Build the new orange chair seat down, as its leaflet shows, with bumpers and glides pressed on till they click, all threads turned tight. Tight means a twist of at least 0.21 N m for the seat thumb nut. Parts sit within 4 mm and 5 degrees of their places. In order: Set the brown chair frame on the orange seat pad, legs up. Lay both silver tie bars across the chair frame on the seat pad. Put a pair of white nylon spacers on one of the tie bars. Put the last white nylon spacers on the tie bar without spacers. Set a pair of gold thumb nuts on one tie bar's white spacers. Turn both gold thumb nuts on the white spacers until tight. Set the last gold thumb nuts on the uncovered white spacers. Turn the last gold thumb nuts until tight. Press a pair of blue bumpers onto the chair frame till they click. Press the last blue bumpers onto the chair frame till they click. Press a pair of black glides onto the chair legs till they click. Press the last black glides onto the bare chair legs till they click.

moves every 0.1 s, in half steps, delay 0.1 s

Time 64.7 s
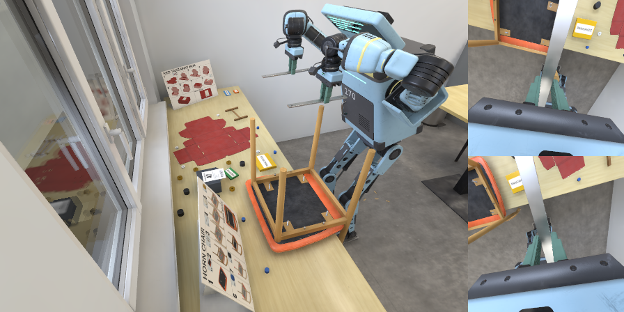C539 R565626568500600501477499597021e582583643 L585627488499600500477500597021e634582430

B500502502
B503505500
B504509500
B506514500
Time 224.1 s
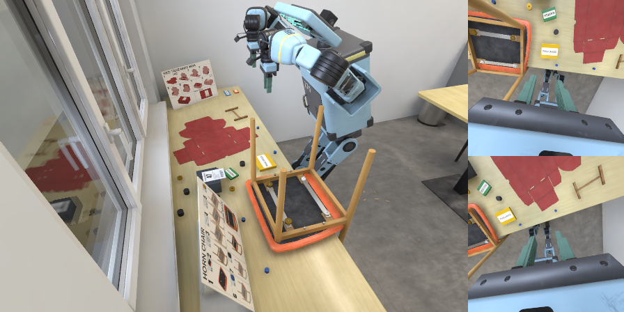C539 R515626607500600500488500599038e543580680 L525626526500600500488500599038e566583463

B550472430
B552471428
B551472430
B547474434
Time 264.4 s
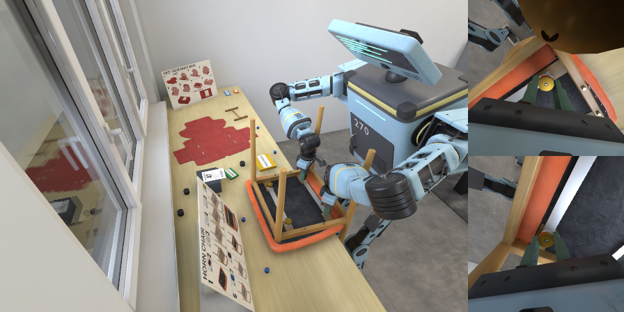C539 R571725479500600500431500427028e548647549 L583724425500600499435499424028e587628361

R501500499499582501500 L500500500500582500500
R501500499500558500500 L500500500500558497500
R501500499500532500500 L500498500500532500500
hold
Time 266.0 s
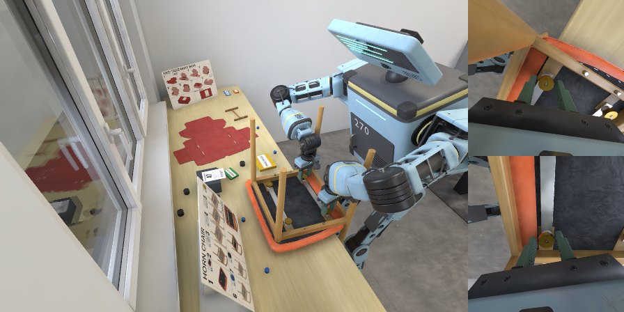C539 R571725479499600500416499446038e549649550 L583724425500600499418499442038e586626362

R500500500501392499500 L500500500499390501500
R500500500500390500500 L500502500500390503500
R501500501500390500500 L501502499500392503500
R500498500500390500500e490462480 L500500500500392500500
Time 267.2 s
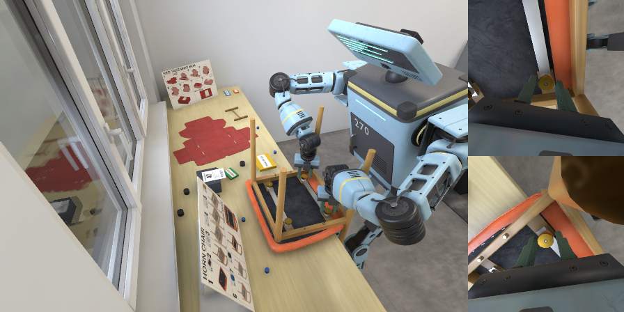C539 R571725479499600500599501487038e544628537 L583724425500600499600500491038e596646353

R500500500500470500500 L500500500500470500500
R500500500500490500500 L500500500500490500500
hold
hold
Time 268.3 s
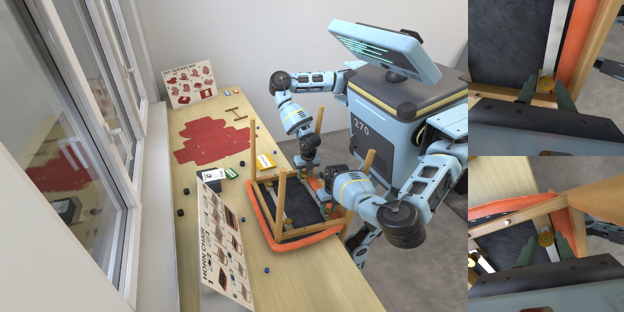C539 R571725479499600500599501514038e544626536 L583724425500600499598500519038e597648353

R500500500500516500483 L500500500500516500482
R500500500500534500500e500506506 L500500500500534500500
R500502500500558500500 L500500500500558500500
R501502501500582500500 L500500500500582500500e487474506
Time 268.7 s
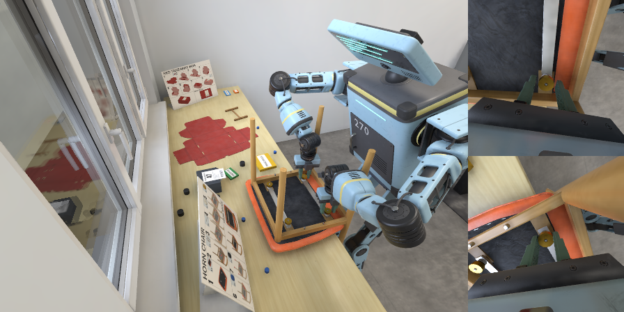C539 R571725479499600500600501497027e544626536 L583724425500600499600500501038e597647353

R501502501499598501500 L500500500501598499500
R501502501499606501493 L500500500500606497500
R501502501500608500500 L501500501499608499500e482468513
R503502500500610500504 L501500501500608500500
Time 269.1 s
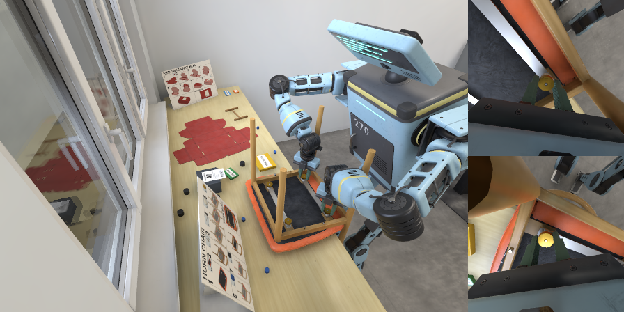C539 R571725479500600500571500430027e544633541 L583724425500600499574499433028e594642354

R503502500499610501500 L501500501500610500500
R503502500499610501500e506530516 L501500501499610499491
R503502500500610500500 L501498501500610497500
R503502500500610500500 L501498501500610497500e483464517
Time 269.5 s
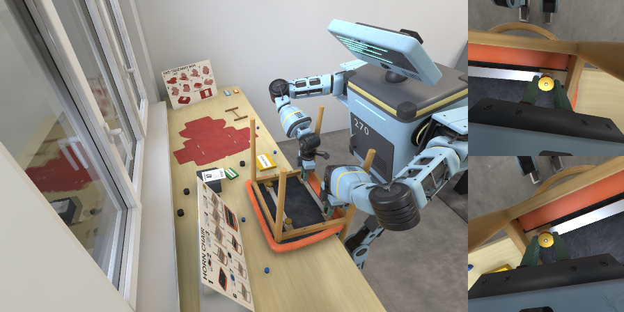C539 R571725479500600500497500400027e546639545 L583724425500600499501499400028e590635357

R503502500499610501500 L501498501500610500500
R503502500499610501500 L500498500500608500500
R501502499500608500500 L500498500501608499500
R501500499500602500500e509528510 L500498500500602497500
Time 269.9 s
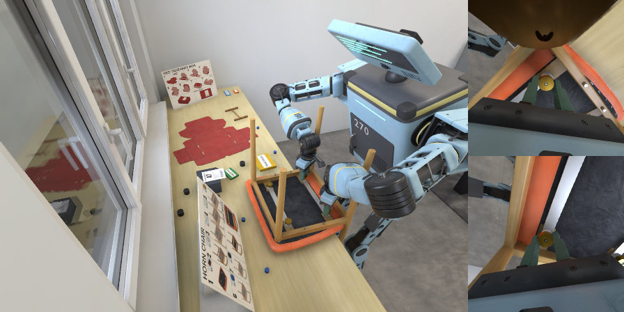C539 R571725479500600500424500435027e548647549 L583724425500600499427499432028e587628361

R501500499499582501500 L500498500499582499500
R501500499499558501500 L500498500500558500500e492476515
R501500499500532500500 L500498500500532500500
hold
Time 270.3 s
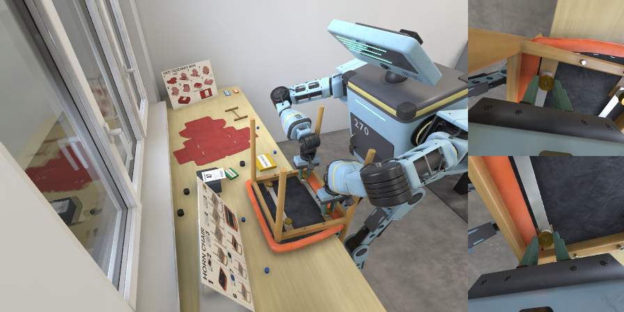C539 R571725479500600500401500484027e550652551 L583724425499600499402499480028e585623365

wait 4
L499496499
hold
hold
R501500499499484501511 L499496499500484500510
R501500499500466500500 L499496499500466500500
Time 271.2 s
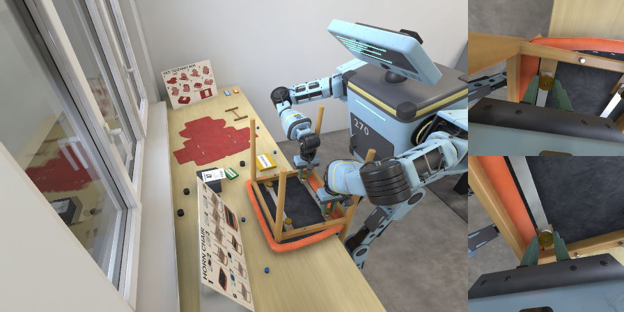C539 R571725479500600500401500486027e550652551 L583724425500600499402499481028e585622365

R500502500500440500500 L500496500500440500500
R500502500500418500500e489474488 L503500500500418500500
R500500500500404500500 L501502499500404500500
R500498500501396499500 L500502500500396500500
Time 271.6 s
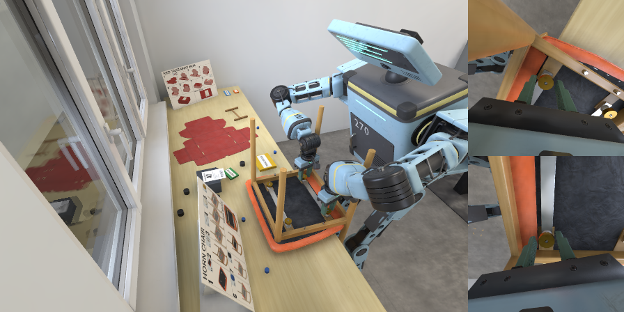C539 R571725479500600500416500446038e549649550 L583724425500600499418499442038e586625362

R500500500501392499500 L500502500499390501500
R500500500500390500500e490464482 L500500500499390501500
R499500501500390500500 L500500500500390503500
R499498499500390500500 L500500500500392503500e512526487
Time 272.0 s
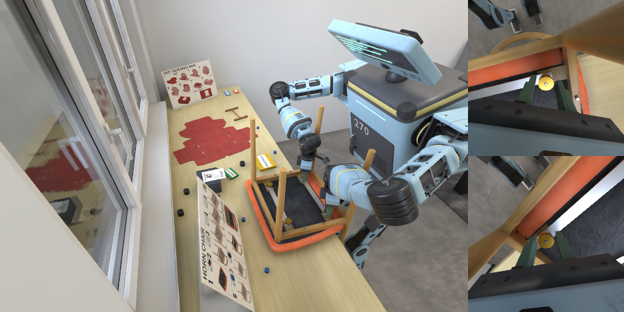C539 R571725479500600500481500402038e546642546 L583724425500600499485499401038e589633358

R500500500501390499500 L501500499500392500500
R500500500501390499500 L500500500500390500500
R500500500500392500500 L500500500499390501500
R500500500500392500500e494462478 L500500500500390503500e513528491
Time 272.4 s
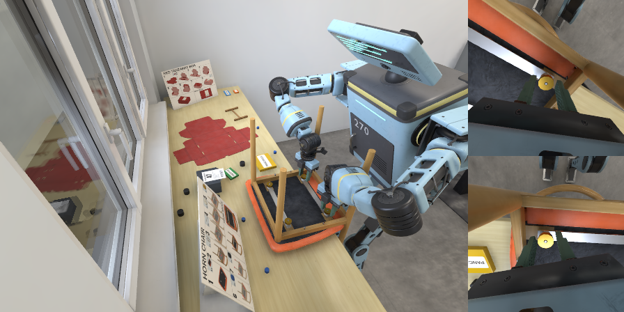C539 R571725479500600500560501420038e545635542 L583724425500600499563499422038e593639355

R500498500501392499500 L500500500500392503500
R499498499501398499500 L500500500500398500500
R499500499499418499500 L500502500500418500500
R499500501500442500500 L500502500500442500500
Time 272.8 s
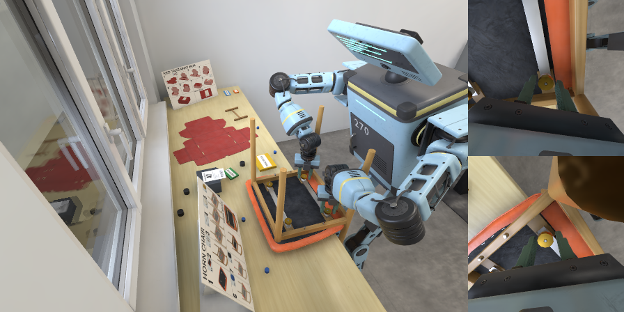C539 R571725479499600500599501487038e544628537 L583724425500600499600500491038e596646353

R501500501500468500500 L500500500500470500500
L500500500500490500500
hold
hold
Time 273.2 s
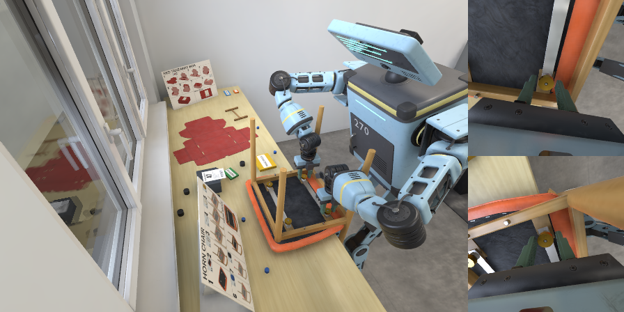C539 R571725479500600500599500515038e544625535 L583724425500600499598500519038e597648352

hold
hold
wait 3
R500500500500516500483 L500500500500516500483e494490502
R500500500500534500500 L500500500500534500500
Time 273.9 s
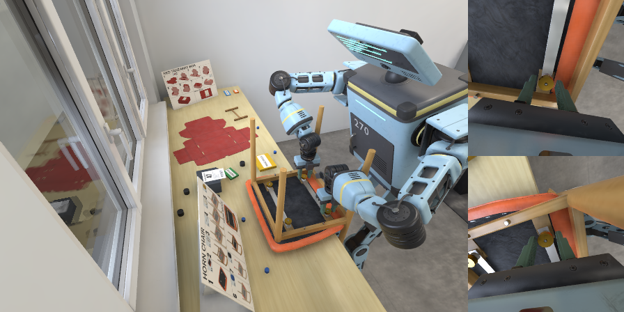C539 R571725479500600500599500513035e544625536 L583724425500600499599500517037e597648353

R500500500500558500500 L500500500500560500500
R500500500500582500500 L500500500500582500500
R500500500500598500500 L500500500500596500500e484470509
R501500501500606500493 L500500500500604500490
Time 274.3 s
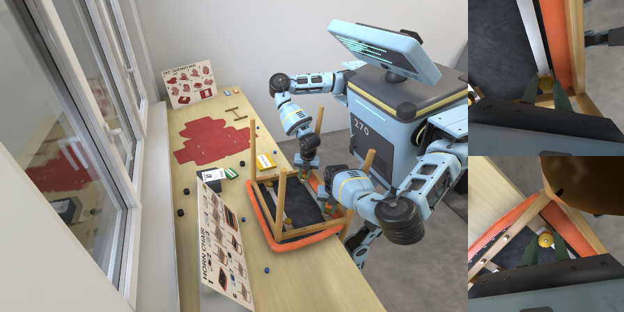C539 R571725479500600500593500463027e544629539 L583724425500600499595500467029e595645353

R501500501500608500504e506528519 L500500500500610497500
R503500500500610500500 L500500500500610497500
R503500500499610501500 L500500500500610500500
R503500500499610501500 L500500500500610500500
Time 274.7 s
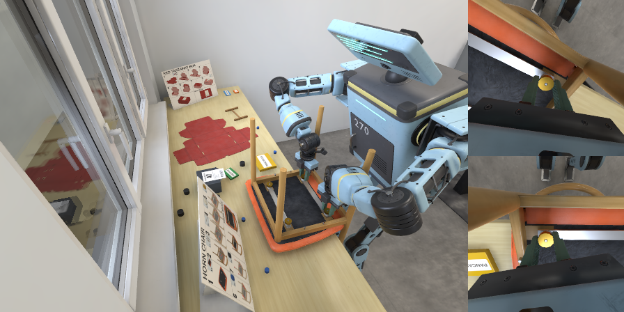C539 R571725479500600500537500407027e545636543 L583724425500600499541499409028e592638356

R503500500500608500500 L500500500499610499500e482466519
R503500500500608500500 L500500500499610499500
R503500500500610500500e508528512 L500500500500610500500
R503500500500610500500 L500500500500610500500
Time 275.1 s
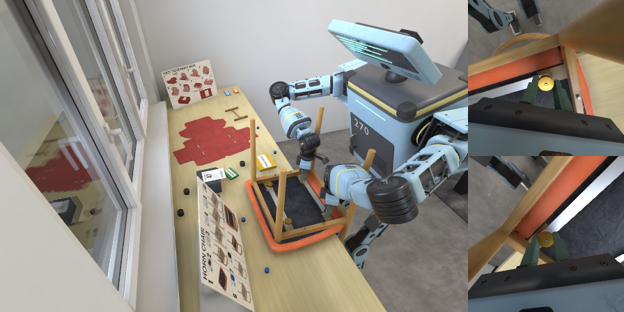C539 R571725479500600500457500410027e547644547 L583724425500600499460499408028e589631359

R501500499499608501500 L500500500500606500500
R501500499500602503500 L500500500499602499500
R501500499500582503500 L500500500499584499500
R501500499499558501500 L500500500501558499500
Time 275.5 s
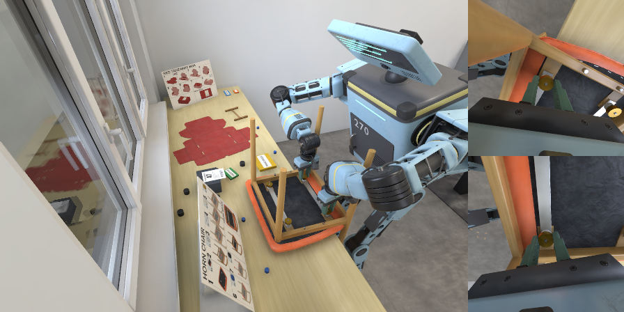C539 R571725479500600501406500466027e549650550 L583724425499600499407499463028e586625363

R501500499499530501500 L500500500501530499500
R501500499500510500500
hold
hold
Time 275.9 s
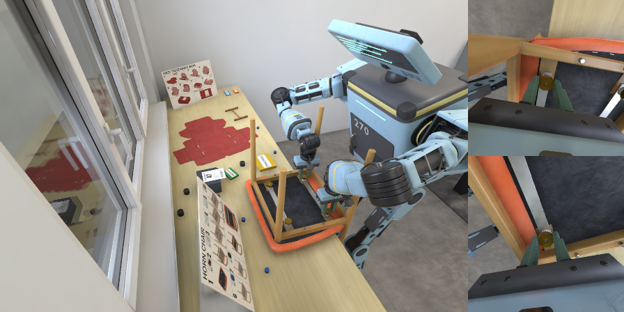C539 R571725479500600500401500486027e550653551 L583724425499600499402499481028e585622364

R501500499500484500511e496490496 L500500500499484499510
R501500499500464500500 L500500500500466500500
R501500499500440500500 L500500500500440500500e505512490
R500500500500418500500 L500500500500418500500
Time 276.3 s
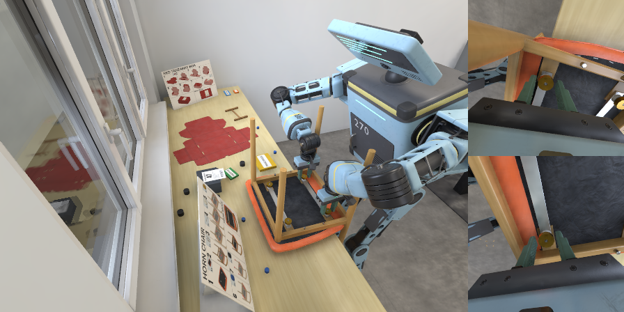C539 R571725479500600500405500468038e550651551 L583724425499600499407499464038e585623364

R497498500500402500500 L500500500500404500500
R500500500501394499500e487464485 L500500500500396500500
R500500500501392499500 L500500500500390500500
R500500500500392500500 L500500500499390501500
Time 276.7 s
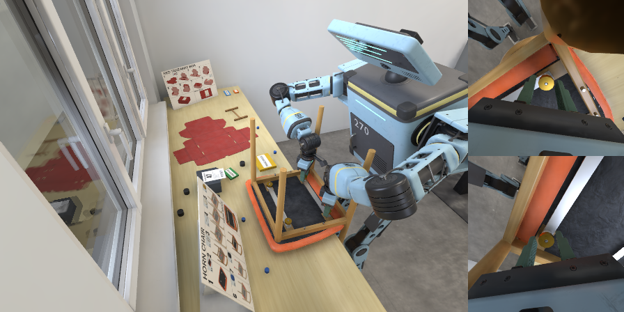C539 R571725479500600500452500412038e547645548 L583724425500600499455499411038e588629360

R500500500499390499500 L501500499499390501500
R500500500500390497500e491464481 L500500500500392503500e512528487
R500500500501390499500 L500500500500392503500
R500498500500392500500 L500500500500390500500
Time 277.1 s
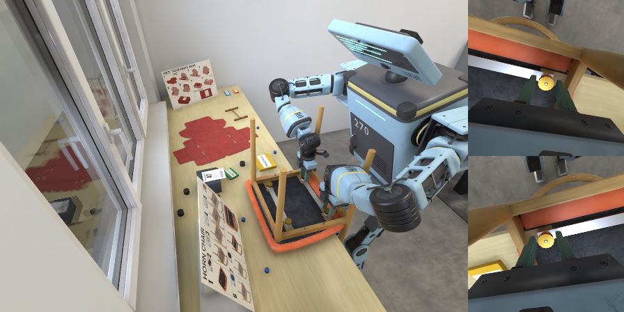C539 R571725479500600500532500405038e545638544 L583724425499600499536499407038e591636356

R500498500500392500500 L500502500500390500500
R500500500500390500500e494464476 L500502500499390501500e513528491
R499500499500392500500 L500500500500392503500
R499500499501398499500 L500500500500398503500
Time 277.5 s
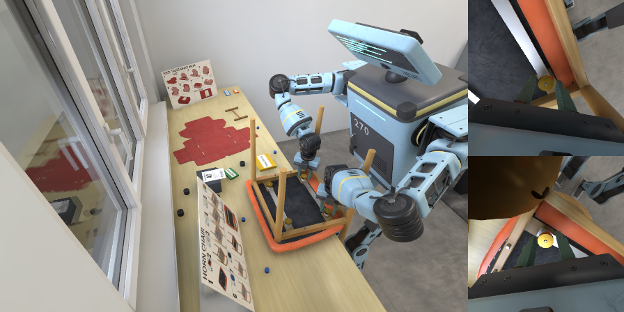C539 R571725479499600500591501459038e544631540 L583724425500600499593500463038e594643354

R500500500501418499500 L501500499500418500500
R500500500500442500500 L500500500500442500500
R500500500499468499500 L500500500500470500500e501504499
L500500500500490500500
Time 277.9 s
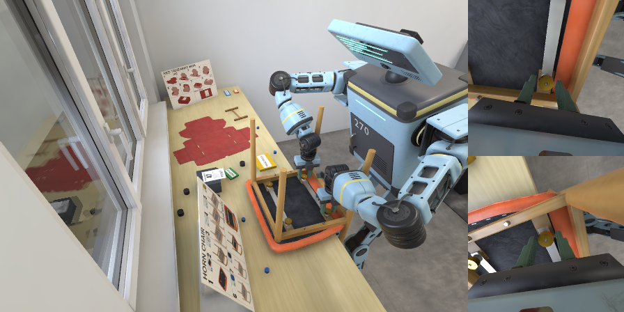C539 R571725479499600500599501513038e544626536 L583724425500600499599500517038e597648353

R500498500500500500500
R500498500
R500500500500504500483 L500500500500504500482
R500500500500516500500 L500500500500516500500
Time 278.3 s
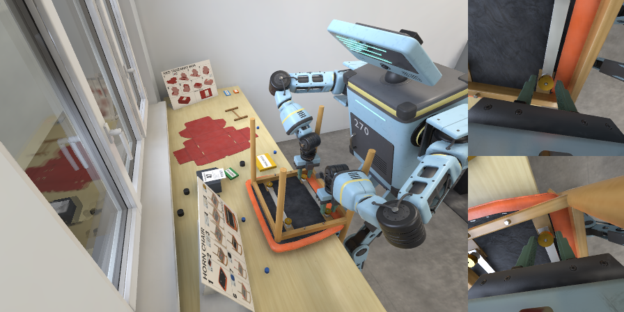C539 R571725479500600500599500514037e544625536 L583724425500600499598500519038e597648353

R500500500500532500500 L500500500500534500500
R500500500500558500500 L500500500500558500500
R500500500500582500500 L501500501500580500500
R500500500500598500493 L500500503501598499500e484468509
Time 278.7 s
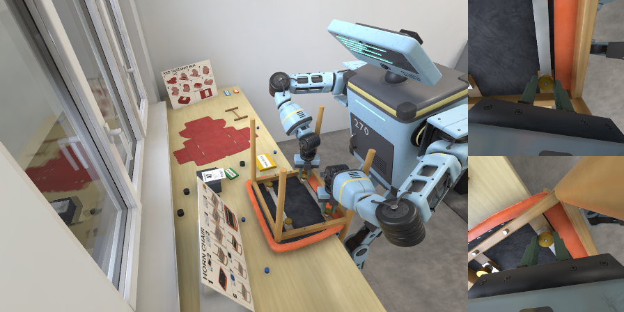C539 R571725479500600500598500481027e544628538 L583724425500600499599500485029e596646353

R500500500500606500504 L501500501500606497500
R500500500500608503500 L501500501499608499500
R503500500500610503500e506528516 L501500501500610500500
R503500500500610500500 L501500501500610497490
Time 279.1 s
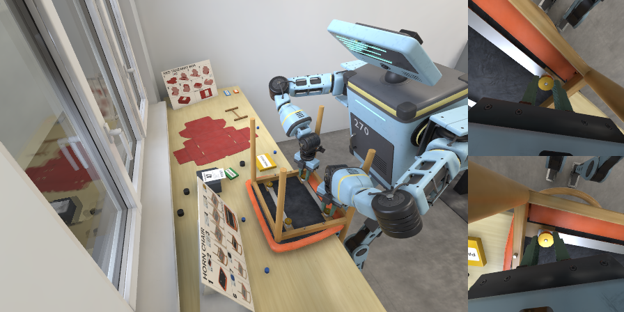C539 R571725479500600500555500417027e545635542 L583724425499600499559499419028e593640355

R503500500500608500500 L501500501500610497500
R503500500500608500500 L501500501500610497500e482466516
R503500500500610500500 L501500501499610499500
R503500500500610500500e509530513 L500500500500608500500
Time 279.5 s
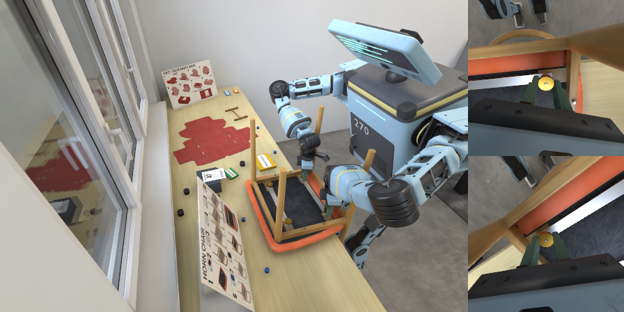C539 R571725479500600500476500403027e546642546 L583724425500600499480499402028e589633358

R501500499499608501500 L500500500500608500500
R501500499499608501500 L500498500499608499500
R501500499499602501500 L500498500499602499500
R501500499499582501500e508522506 L500498500501582499500
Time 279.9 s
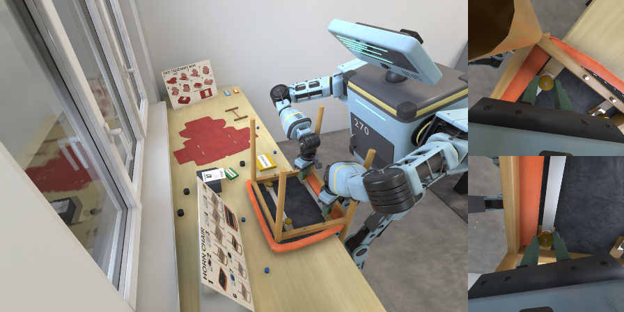C539 R571725479500600500413500451027e549649550 L583724425500600499415499447028e586626362

R501500499499558501500 L500498500501558499500
R501500499500530500500 L500498500500532500500
R501500499501510501500
hold
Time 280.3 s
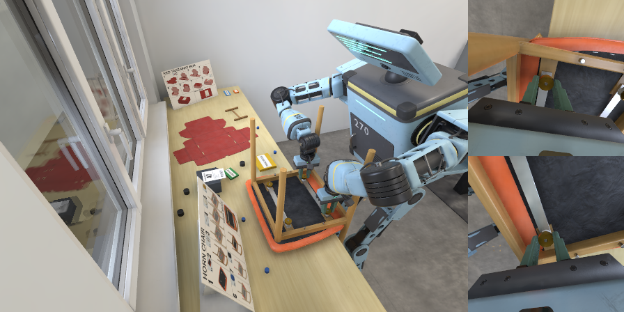C539 R571725479500600500401500485027e550652551 L583724425500600499402499482028e585622365

hold
hold
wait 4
R501500499500484500511 L500496500500484500510
R501500499500464500500 L500496500500466500500
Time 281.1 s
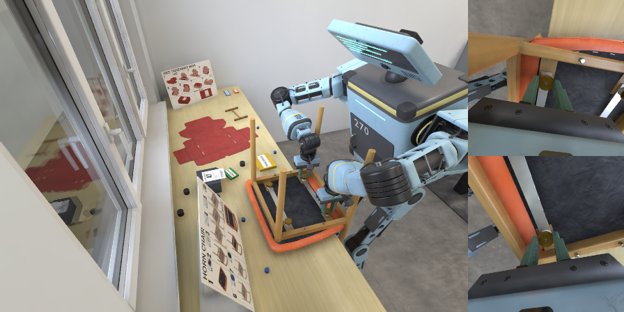C539 R571725479500600500401500485027e550652551 L583724425500600499402499480028e585622365

R501500499500440500500 L500496500500442500500
R500500500500418500500 L500500500500418500500e508520485
R499500501500402500500e488466487 L500502500500402500500
R500500500500394500500 L500502500499394501500
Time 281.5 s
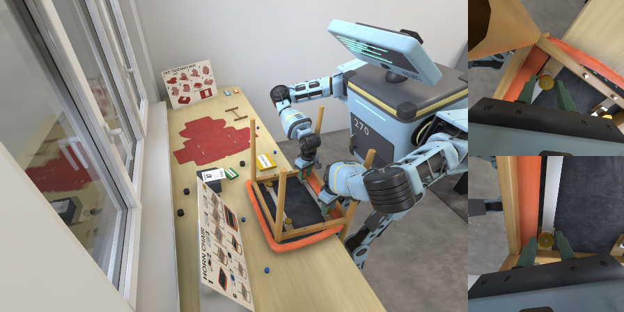C539 R571725479500600500421500438038e549649550 L583724425500600499424499435038e586625362

R500500500500392500500 L501502499499390501500
R500500500501392499500 L501500499500390500500
R500500500501390499500e490464482 L500500500501392501500
R500500500501390499500 L499500499500392503500
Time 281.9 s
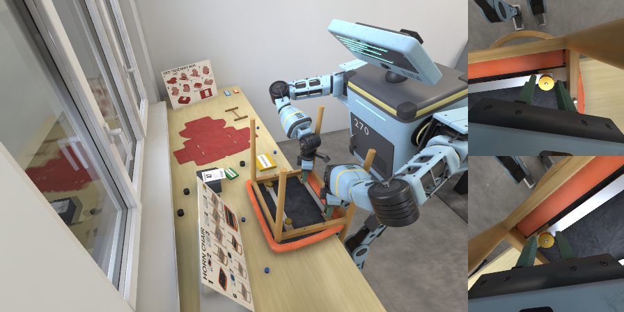C539 R571725479499600500491500400038e546642546 L583724425500600499496499400038e589632358

R499498499500390500500 L500500500499390501500e512526489
R500500500499392499500 L501500501500390500500
R500500500500392497500 L500500500500390500500
R500500500501390499500 L499502499499390501500
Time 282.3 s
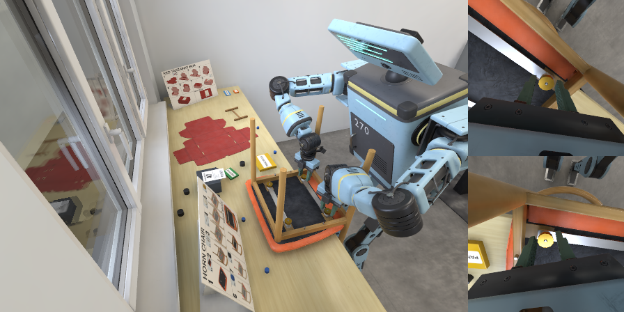C539 R571725479500600500567500426038e545635542 L583724425500600499571499429038e593639355

R499498499500392500500e493462474 L499500499499394501500e512526492
R500500500500398500500 L500500500501398501500
R500500500500418500500 L501500501501418501500
R500498500500442500500 L501500501499442501500
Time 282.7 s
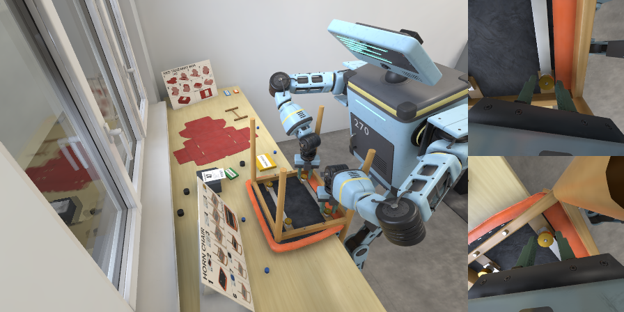C539 R571725479499600500600501495038e544628537 L583724425500600499600500499038e596646353

R500498500500470500500 L500500500500470500500
L500500500500490500500
hold
R500500500500500500500
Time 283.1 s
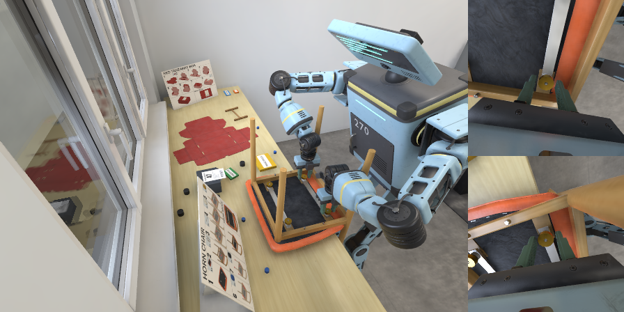C539 R571725479499600500599501514038e544625535 L583724425500600499598500519038e597648352

hold
hold
hold
L500502500
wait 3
R500500500500516500483 L500500500500516500483
